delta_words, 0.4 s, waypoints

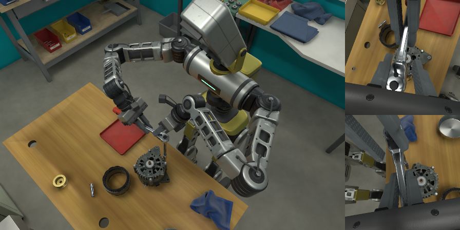R -100 822 513, 54 76 -35, -54 0 -84, 13. L -53 802 495, -60 80 0, 50 37 78, 34. Base. Camera 1176, 0 82 58, 100 0 0

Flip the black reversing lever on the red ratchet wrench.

R up 1 tipaway 0 close 13 L right 2 up 4 away 3 tipaway 0 close 12 B500500500
